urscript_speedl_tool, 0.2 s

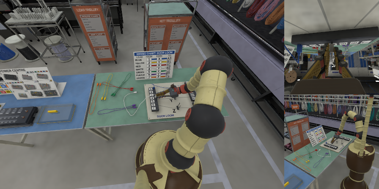R 149 818 506, -85 53 5, -5 1 -100, 12. Base. Head -13 57. Camera 896, 0 84 54, 100 0 0

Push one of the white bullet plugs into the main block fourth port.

speedl(in_tool([0.016, 0.001, 0.016, 0.00, 0.00, 0.00]), a=5)
rq_move(255)
set_base([0.000, 0.000, 0.00])
set_head([0.00, 0.00])
